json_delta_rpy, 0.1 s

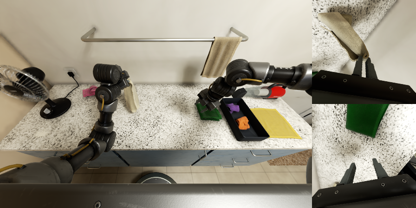R 526 -269 415, 22 13 -97, -83 -49 -26, 50. L 630 174 541, 72 -8 -69, 65 43 63, 11. Base. Head 0 50. Camera 127 0 919, 64 0 -77, 0 -100 0

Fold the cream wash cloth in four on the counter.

{"left": {"position": {"x": -3.4, "y": -9.7, "z": 11.0}, "rotation": {"roll": 1.3, "pitch": -1.0, "yaw": -1.3}, "grip": 0.06}}
